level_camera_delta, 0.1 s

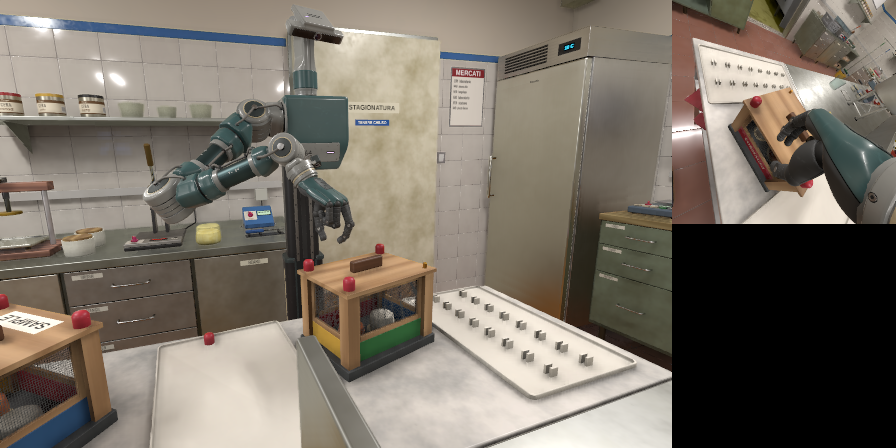R -13 183 790, 0 100 -1, 90 0 -44, 32, tips 15 23 124, 24 70 126, 6 70 125, -10 40 66, -22 39 60. Base. Camera 406, 0 19 98, 100 2 0

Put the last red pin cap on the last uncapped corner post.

R448511485500500500501t500500500i500499500m500500500r500500500l500499500 B500500500
